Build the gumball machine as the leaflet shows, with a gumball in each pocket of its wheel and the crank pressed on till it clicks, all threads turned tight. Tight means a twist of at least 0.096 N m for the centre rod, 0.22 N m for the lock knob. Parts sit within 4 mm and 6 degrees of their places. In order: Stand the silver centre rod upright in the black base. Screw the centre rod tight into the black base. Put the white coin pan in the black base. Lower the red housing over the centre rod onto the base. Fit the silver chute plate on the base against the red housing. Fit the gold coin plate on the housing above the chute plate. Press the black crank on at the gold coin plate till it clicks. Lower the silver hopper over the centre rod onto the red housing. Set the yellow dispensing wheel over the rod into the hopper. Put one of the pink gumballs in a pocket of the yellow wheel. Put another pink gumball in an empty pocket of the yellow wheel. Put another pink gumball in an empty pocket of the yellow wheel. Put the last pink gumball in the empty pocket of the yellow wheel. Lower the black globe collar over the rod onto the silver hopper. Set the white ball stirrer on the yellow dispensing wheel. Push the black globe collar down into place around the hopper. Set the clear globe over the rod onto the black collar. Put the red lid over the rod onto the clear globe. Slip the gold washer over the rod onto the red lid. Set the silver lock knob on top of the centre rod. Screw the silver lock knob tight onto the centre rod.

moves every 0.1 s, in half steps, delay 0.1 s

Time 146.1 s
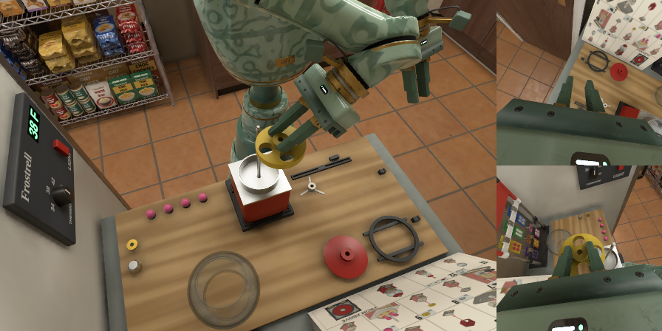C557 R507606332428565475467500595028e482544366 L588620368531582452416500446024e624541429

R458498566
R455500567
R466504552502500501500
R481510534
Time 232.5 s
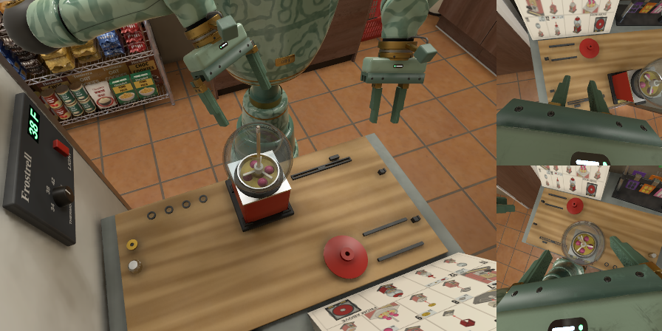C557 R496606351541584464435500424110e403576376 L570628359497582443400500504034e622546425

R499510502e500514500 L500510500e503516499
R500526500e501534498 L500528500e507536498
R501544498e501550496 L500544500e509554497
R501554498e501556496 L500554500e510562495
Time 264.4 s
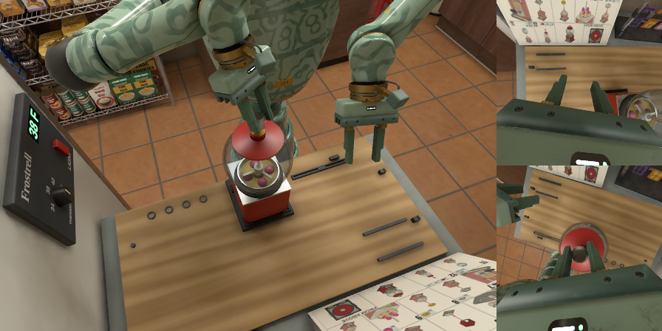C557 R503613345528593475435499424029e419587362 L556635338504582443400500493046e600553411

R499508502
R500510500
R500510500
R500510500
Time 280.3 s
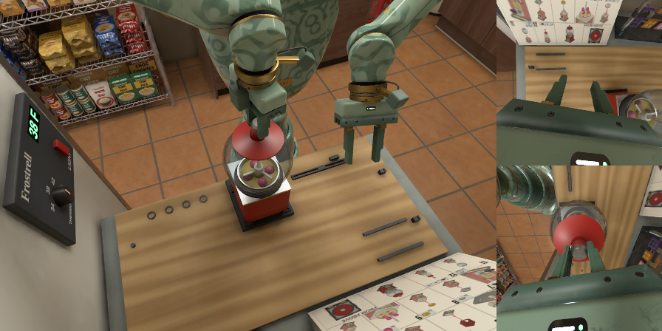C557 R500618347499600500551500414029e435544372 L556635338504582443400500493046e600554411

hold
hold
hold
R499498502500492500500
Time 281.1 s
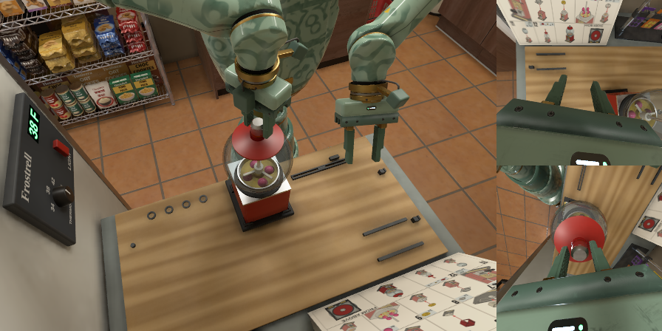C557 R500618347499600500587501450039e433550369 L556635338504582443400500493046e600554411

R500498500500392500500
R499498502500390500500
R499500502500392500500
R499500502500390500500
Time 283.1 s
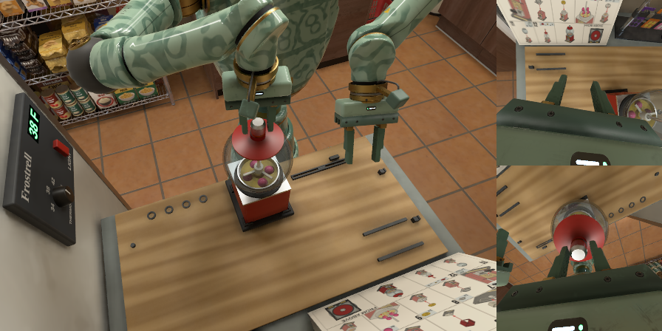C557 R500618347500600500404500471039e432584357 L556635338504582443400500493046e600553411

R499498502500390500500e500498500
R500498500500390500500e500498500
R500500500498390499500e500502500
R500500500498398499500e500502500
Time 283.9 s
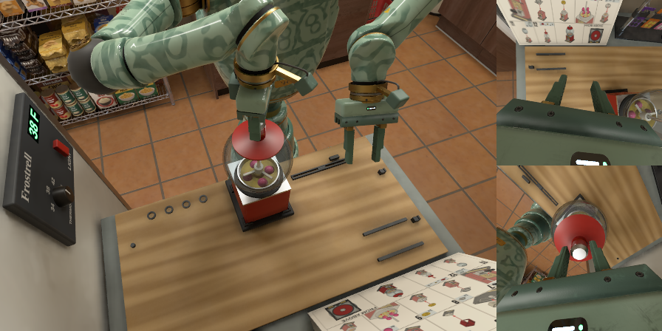C557 R500618347499600500481500402039e432585357 L556635338504582443400500493046e600554411

R500498500500500500461
hold
hold
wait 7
R499498502500546500500
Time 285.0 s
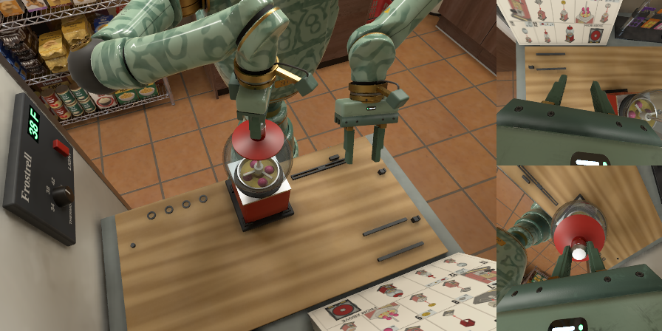C557 R500618347499600500481500402029e432585357 L556635338504582443400500493046e600554411

R499498502500592500500
R499498502500612500500
R500498500500612500500
R500498500500612500500
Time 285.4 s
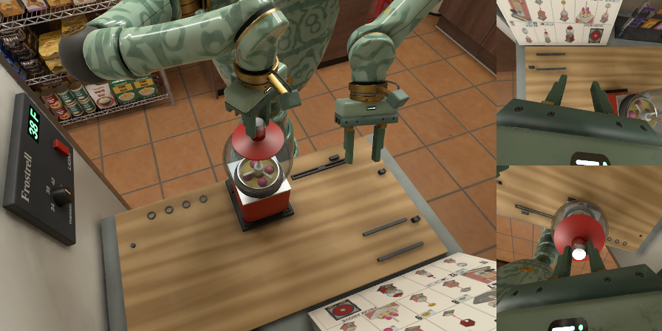C557 R500618347500600500421500438029e430578359 L556635338504582443400500493046e600554411

R500498500500614500500
R500498500500614500500
R500498500500612500500
R500498500500612500500
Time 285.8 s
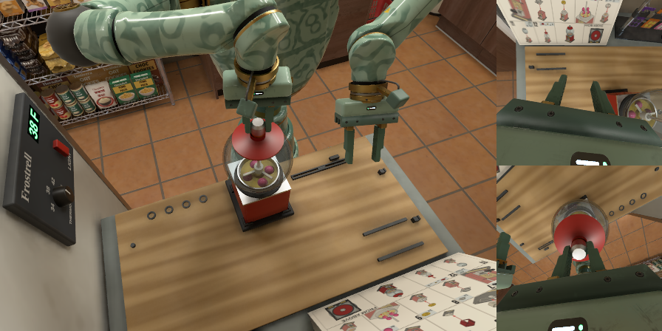C557 R501618347500600500401500516029e430570361 L556635338504582443400500493046e600554411

R498498499500612500500
R498498499500614500500
R498498499500614500500
R497498501500614500500
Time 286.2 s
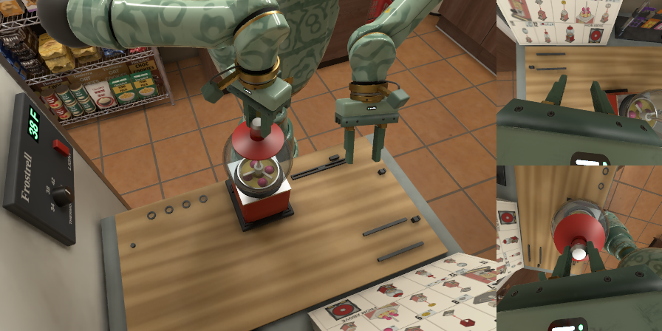C557 R501618347500600500444500583029e430563363 L556635338504582443400500493046e600554411

R497498501500612500500
R497498501502612501500
R497498501502612501500e508456520
R497498503502612501500
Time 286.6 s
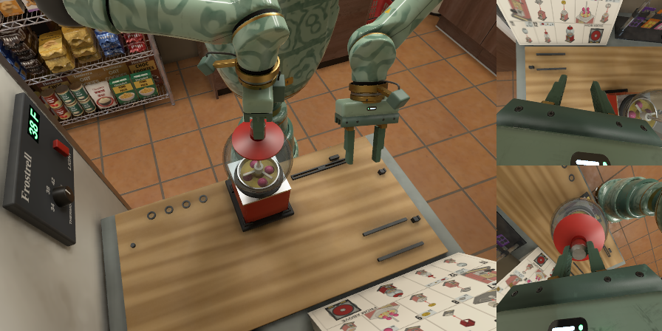C557 R501618347500600500521500598029e431555366 L556635338504582443400500493046e600554411

R497498503502614501500
R497498503502614501500e506476513
R499498504502612501500e503494503
R499498504502612501500e500500500
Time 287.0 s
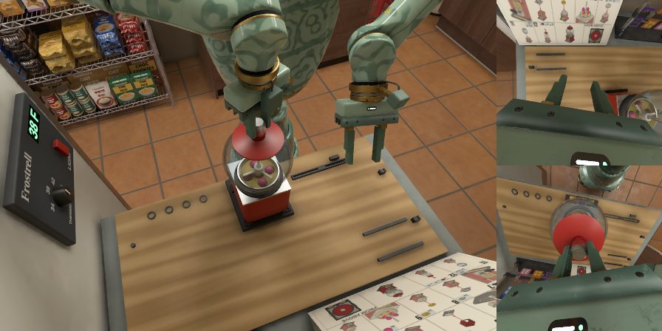C557 R501618347499600499586501551029e433550369 L556635338504582443400500493046e600554411

R499498504502612501500e498502499
R499498504503612499500e500500500
R499498504501612498500e499498502
R501498504501614498500e499498502
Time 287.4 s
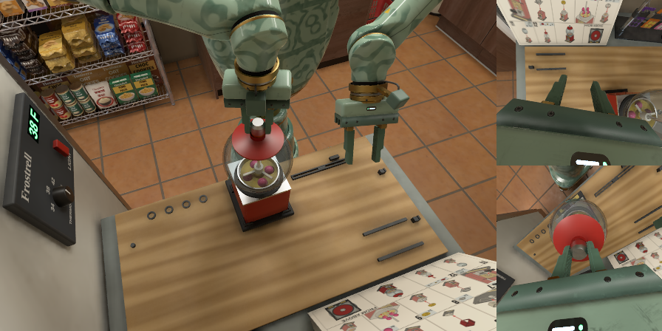C557 R500618347499600500596501473029e433549369 L556635338504582443400500493046e600554411

R501498504501606498500
R501498504501568498500
hold
R501498503500504500500
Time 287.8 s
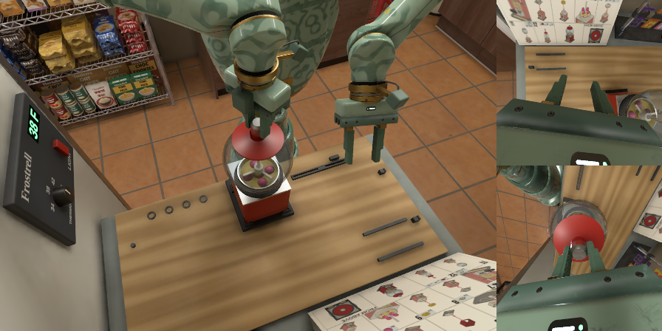C557 R500618347499600500571500430029e433547370 L556635338504582443400500493046e600554411

hold
hold
R501498504500500500510
hold
hold
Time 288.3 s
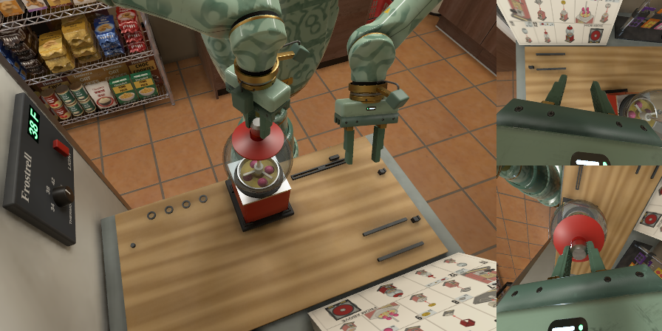C557 R500618347499600500571500429039e434547370 L556635338504582443400500493046e600554411

hold
R500500500500492500500
R500500500500454500500
R500500500500414500500
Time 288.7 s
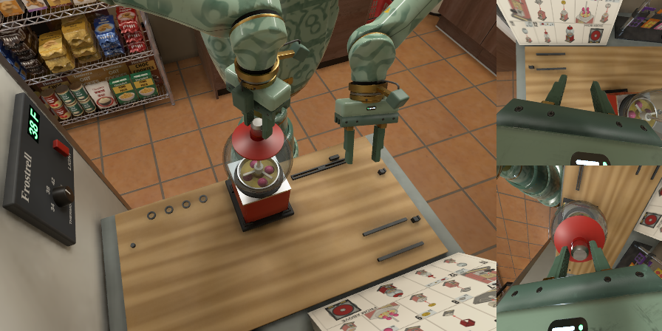C557 R500618347499600500574500433039e433548370 L556635338504582443400500493046e600554411

R499500502500392500500
R500500500500388500500
R500500500500388500500
R499500502500388500500
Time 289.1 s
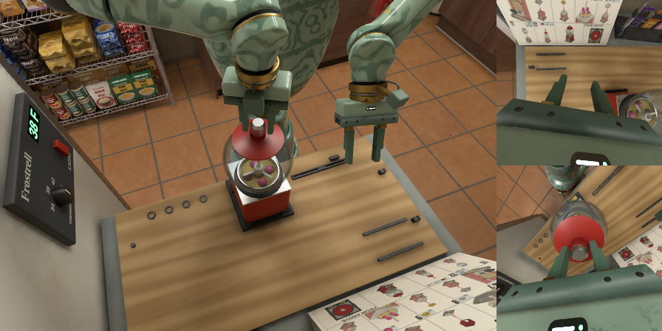C557 R501618347499600500599501513039e431556366 L556635338504582443400500493046e600554411

R499498502500388500500
R497498501500390500500
R500500500500388500500
R500500500500388500500
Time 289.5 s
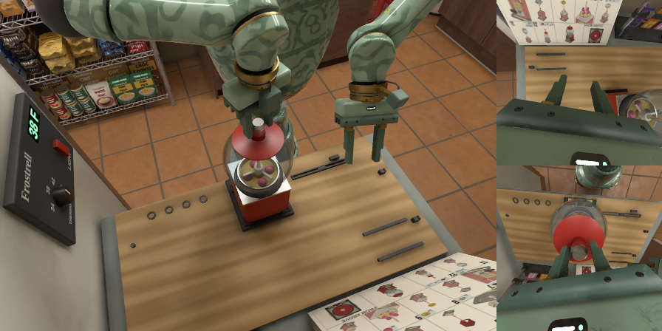C557 R500618347499600500567500574039e430564363 L556635338504582443400500493046e600554411

R500500500498388499500
R499500502498388499500
R499500502500388500500
R499498502500388500500
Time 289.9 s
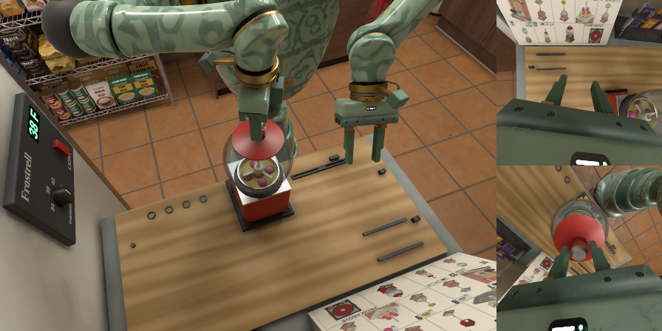C557 R500618347500600500492500600039e430571360 L556635338504582443400500493046e600554411

R500500500500388500500
R499500502500388500500e506540489
R499500502500388500500
R499500502498388499500
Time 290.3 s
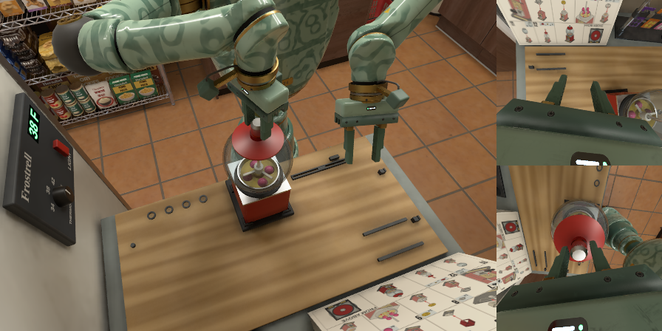C557 R500618347500600500417500555039e431579358 L556635338504582443400500493046e600553411

R499500502498388499500
R499498502500388500500
R500500500499388502500e508516496
R500500500500388500500e503504499
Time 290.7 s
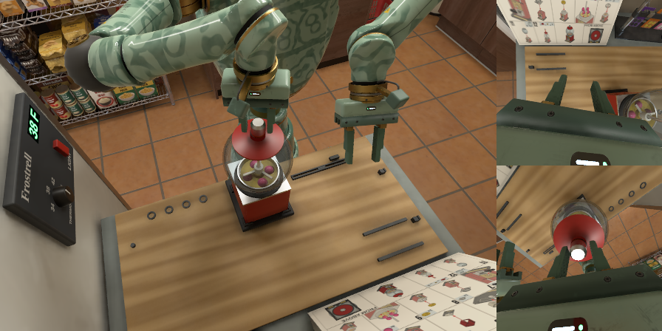C557 R500618347500600500401500488039e432585357 L556635338504582443400500493046e600553411

R500498500498388499500e497494501
R499498502498388499500e497494501
R499498502500390500500e500498500
R499500502500394500500e503506499
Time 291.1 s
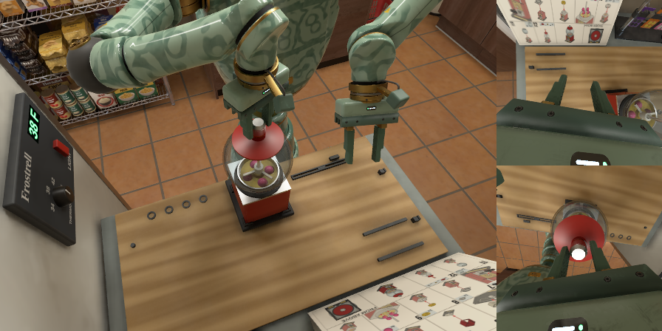C557 R500618347499600500448499415039e432584357 L556635338504582443400500493046e600554411

R500500500500432500500
R500500500500474500500
hold
hold
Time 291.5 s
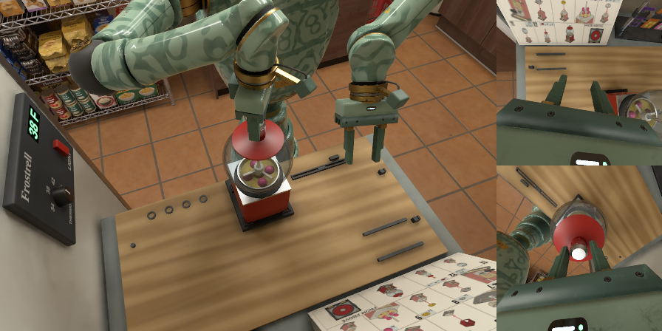C557 R500618347499600500476500403039e432585357 L556635338504582443400500493046e600554411

R499500502500500500461
hold
hold
hold
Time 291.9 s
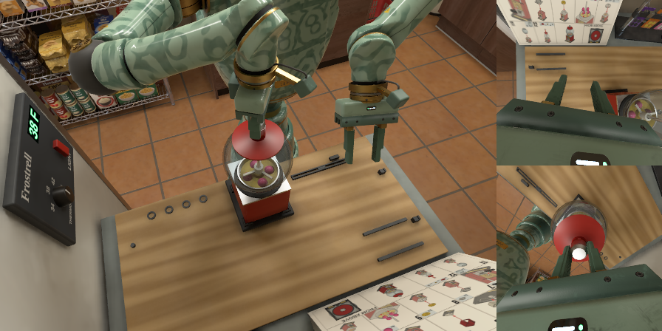C557 R500618347500600500476500403029e432585357 L556635338504582443400500493046e600554411

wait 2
R499500502500546500500
R499500502500592500500
R499500502500612500500
R500500500500610500500
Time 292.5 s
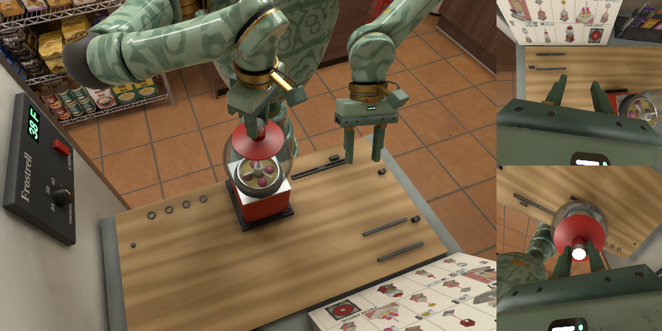C557 R500618347500600500431500427029e431580358 L556635338504582443400500493046e600554411

R500500500500612500500
R500500500500614500500
R500500500500614500500
R500500500500612500500
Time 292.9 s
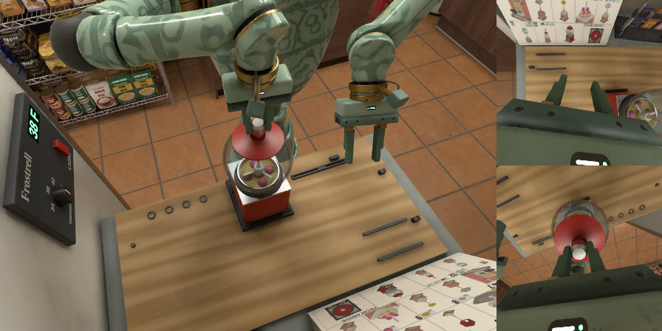C557 R501618347500600499401500510029e430572360 L556635339504582443400500493046e600554411

R500500500502612501500
R498500499502614501500
R498500499500612500500
R497500501500614500500
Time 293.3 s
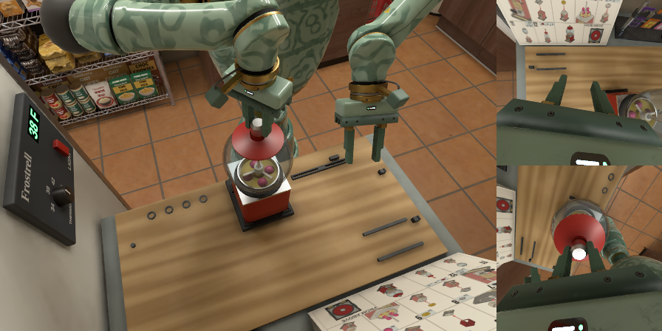C557 R501618347500600500431500573029e430565362 L556635339504582443400500493046e600554411

R497500501500614500500
R497500501500612500500
R497500501500612500500
R497500501502614501500
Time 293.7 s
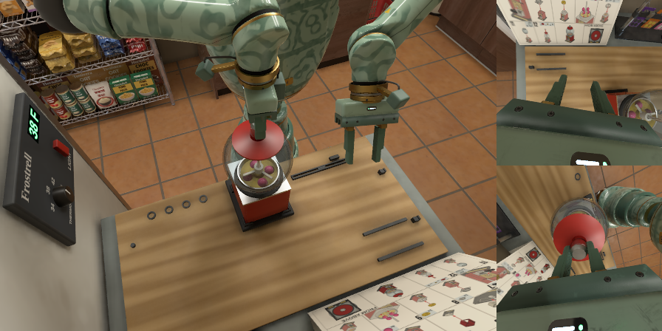C557 R501618347500600500506500600029e430558365 L556635338504582443400500493046e600554411

R497500501502612501500
R497500503502612501500
R499500504502614501500
R499500504502608501500e508482509
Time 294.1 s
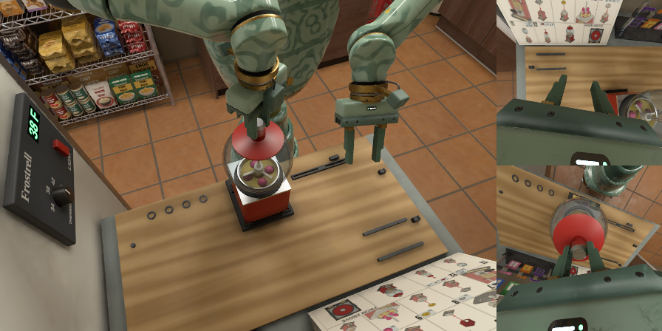C557 R501618347500600500576500565029e432550369 L556635338504582443400500493046e600554411

R499500504502584501500e500500500
R499500504500556500500
R499500502500542500500
R499500502500540500500e500498500
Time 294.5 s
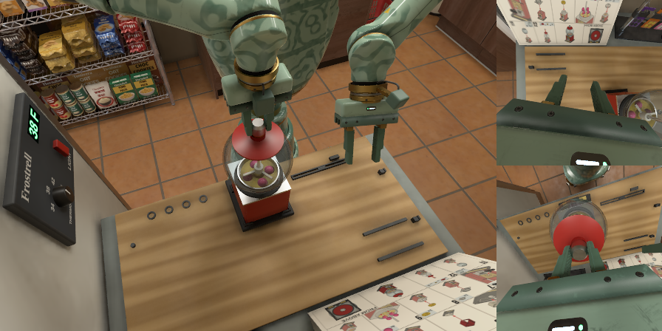C557 R500618347500600500597500523029e433549369 L556635338504582443400500493046e600554411

R499500502500540500500e499506496
R499500502500538500500
R499500502500538500500
R499500502500540500500e502498501
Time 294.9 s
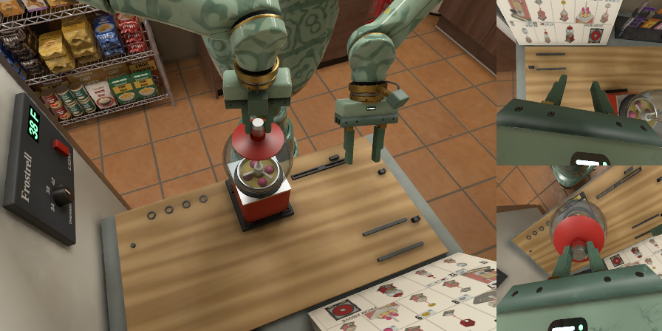C557 R500618347499600499600501496029e433549369 L556635338504582443400500493046e600554411

R499498502500500500500e500500500
hold
hold
hold
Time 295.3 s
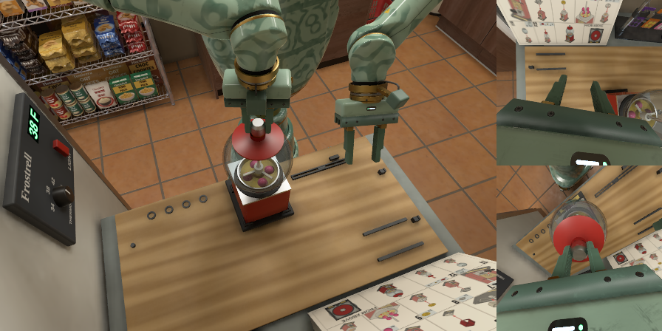C557 R500618347499600499600501495029e433549369 L556635338504582443400500493046e600554411

hold
R499498502500498500517
hold
hold
R500500500
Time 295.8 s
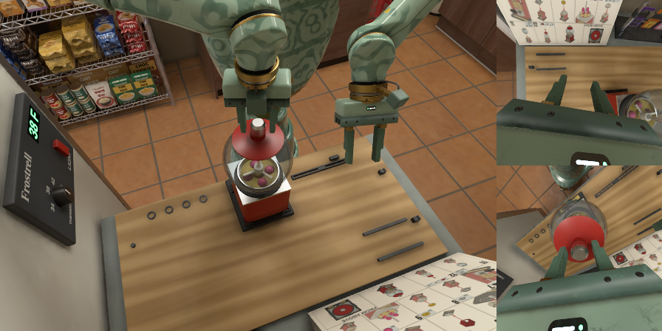C557 R500618347499600499600501496046e433549369 L556635338504582443400500493046e600554411

hold
R494482498500498500500
R487454496500496500500
R458452487500486500500
R421478472500472500500
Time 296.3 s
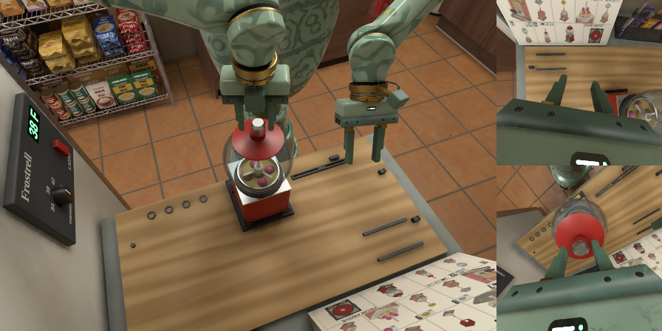C557 R498612346499600499600501498046e429548371 L556635338504582443400500493046e600554411

R397514467500464500500
R392544469500460500500
R402564479500458500500
R408576485497458501500
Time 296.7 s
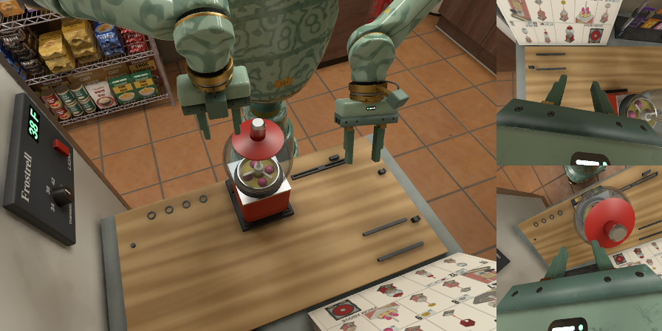C557 R478616340501600500597500524046e412560374 L556635338504582443400500493046e600554411

R413582491497458501500
R414586493499460502500
R418584495500462500500
R424582494500464500500
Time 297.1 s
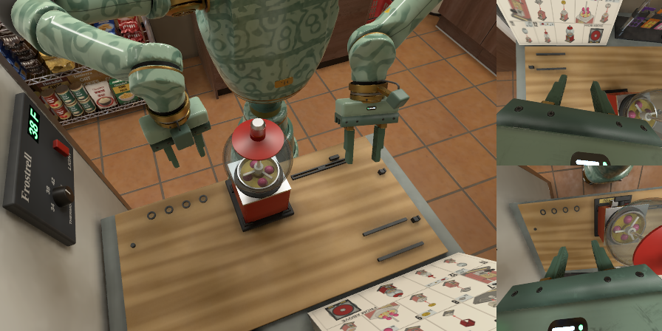C557 R460634338500600500586500552046e398576380 L556635338504582443400500493046e600554411

R438566497497470501500
R456544499497478501500
R477522499500488500500
R492508499
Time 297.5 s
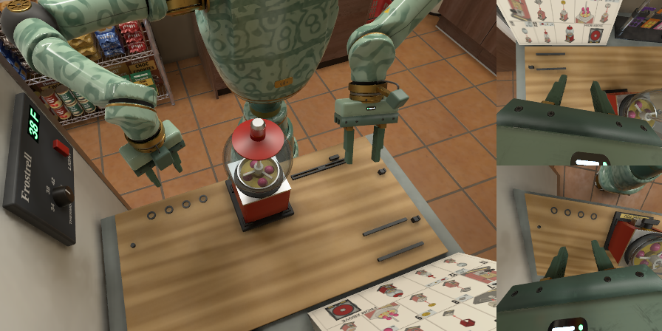C557 R448646337501600500574500568046e393583385 L556635338504582443400500493046e600554411

hold
hold
hold
hold
